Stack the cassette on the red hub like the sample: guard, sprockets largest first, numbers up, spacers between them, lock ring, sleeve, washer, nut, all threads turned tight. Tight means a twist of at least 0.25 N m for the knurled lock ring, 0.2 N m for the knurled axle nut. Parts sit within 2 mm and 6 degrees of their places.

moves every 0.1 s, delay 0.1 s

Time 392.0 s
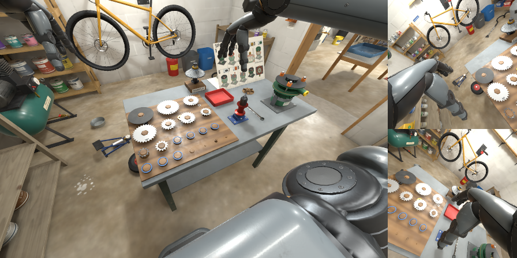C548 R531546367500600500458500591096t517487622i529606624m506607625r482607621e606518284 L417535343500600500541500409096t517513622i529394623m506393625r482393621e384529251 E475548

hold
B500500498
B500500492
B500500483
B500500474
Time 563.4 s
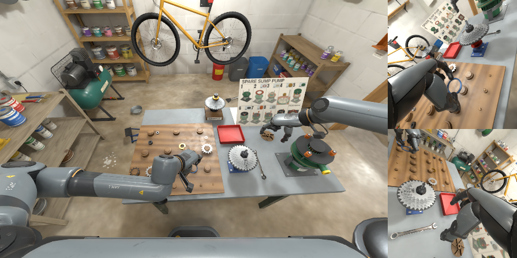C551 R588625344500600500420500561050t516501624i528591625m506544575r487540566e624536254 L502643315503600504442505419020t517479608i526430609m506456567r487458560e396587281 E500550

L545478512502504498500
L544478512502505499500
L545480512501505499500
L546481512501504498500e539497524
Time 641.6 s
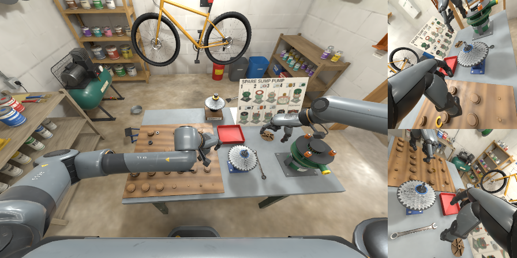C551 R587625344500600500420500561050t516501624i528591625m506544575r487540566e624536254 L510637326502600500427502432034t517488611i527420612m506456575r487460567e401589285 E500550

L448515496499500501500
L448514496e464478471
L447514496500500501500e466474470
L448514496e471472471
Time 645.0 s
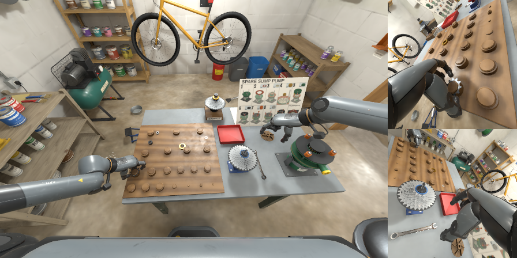C551 R588625344500600500420500561050t516501624i528591625m506544575r487540566e624536254 L425671320500600500427500432034t517488611i527420612m506456575r487460567e372560251 E500550

Lt500495497
Lt500501500i500503499
Li500505500
L500500500t500499500i500501500
Lt500495498i500501499m500500499r500500499
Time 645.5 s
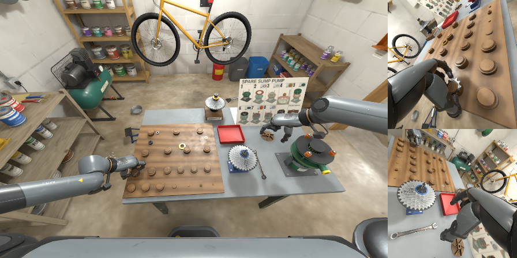C551 R587625344500600500420500561050t516501624i528591625m506544575r487540566e624536254 L425671320500600500427500432028t517485609i526426609m506456575r487460567e372560251 E500550

Lt500493498i500502498m500500497r500500497
Lt500495499i500503499
Lm500500497r500500497
Li500503500m500500497r500500497
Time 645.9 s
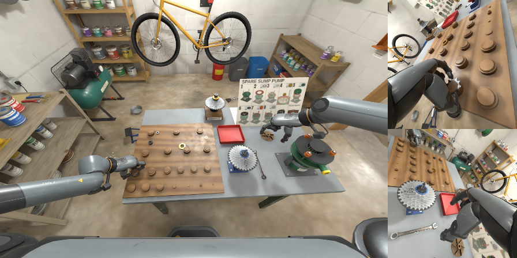C550 R588625344500600500420500561050t516501624i528591625m506544575r487540566e624536255 L425671320500600500427500432025t517483608i526426608m506456572r487460564e372560252 E500550

Lt501496499m500500497
Lm500500497r500499498
L500500501
L500499501
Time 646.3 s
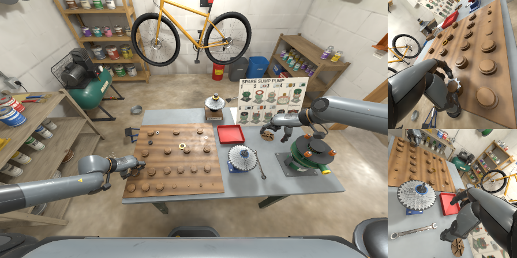C550 R588625344500600500420500561050t516501624i528591625m506544575r487540566e624536255 L425671320500600500427500432025t517482608i526426609m506456568r487459561e372560252 E500550

L500496501t500496499m500500499r500499499
L500493500
L500494500
hold
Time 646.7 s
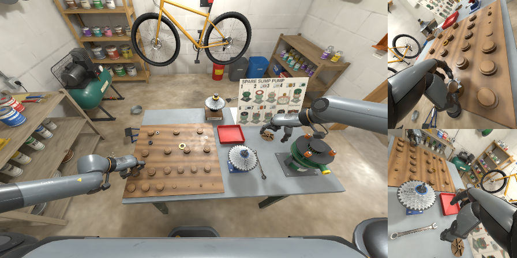C551 R587625344500600500420500561050t516501624i528591625m506544575r487540566e624536254 L425669320500600500427500432024t517482607i526426609m506456567r487458560e372558251 E500550

hold
hold
L503488500
L508478501
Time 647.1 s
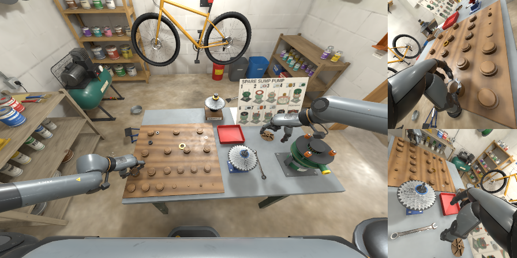C551 R588625344500600500420500561050t516501624i528591625m506544575r487540566e624536254 L426667320500600500427500432024t517482607i526426609m506456567r487458560e372557251 E500550

L519476502
L532480502500500499500
L543483502
L548484503501500499500
